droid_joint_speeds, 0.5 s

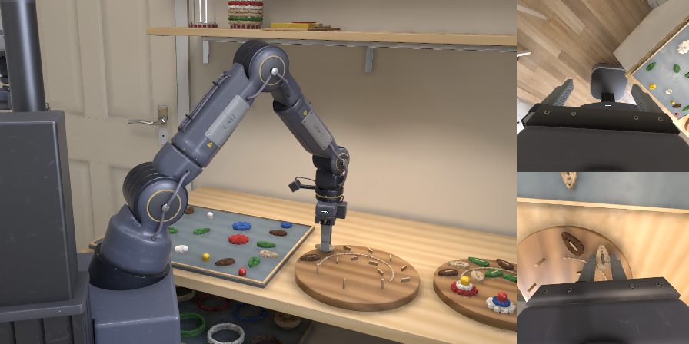R joints 75 22 2 95 -10 44 -128, 179 -622 45, -1 0 -100, 88 -47 -1, 26. L joints -31 20 -7 88 -16 81 28, 431 111 291, 0 0 -100, 0 -100 0, 110. Torso joints 492. Base. Camera -940 -178 582, 93 -22 -28, -23 -97 2

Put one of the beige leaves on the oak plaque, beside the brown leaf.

[0.01, 0.04, 0.00, 0.00, 0.00, -0.04, 0.00, 0.82, 0.00, 0.00, 0.00, 0.00, 0.00, 0.00, 0.00, 0.00, 0.000, 0.000, 0.000, 0.000]
